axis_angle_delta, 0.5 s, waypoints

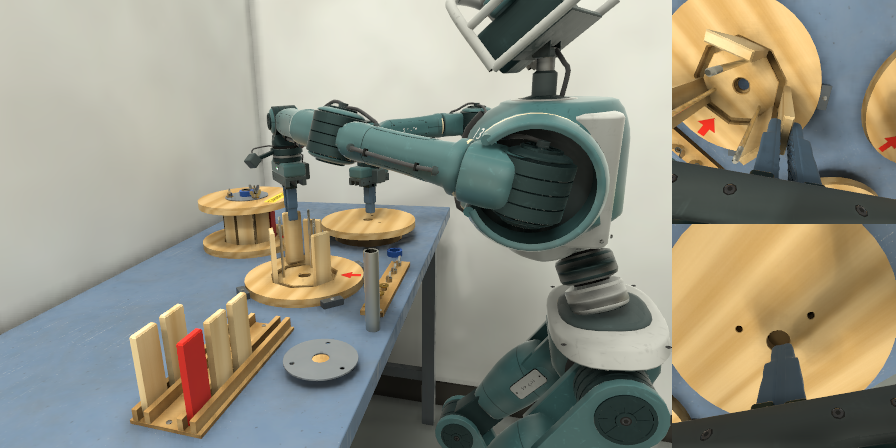R 433 -382 80, 0 0 -100, -47 -88 0, 0. L 536 -87 138, -1 0 -100, 65 -76 -1, 9. Base. Camera 81 904 424, 32 -91 -28, -95 -32 -5

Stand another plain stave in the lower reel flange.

right position: 0.0 0.0 0.0
left position: -0.5 0.7 -0.4; rotation: 0.00 0.10 -0.99 0.4; gripper: 0.0
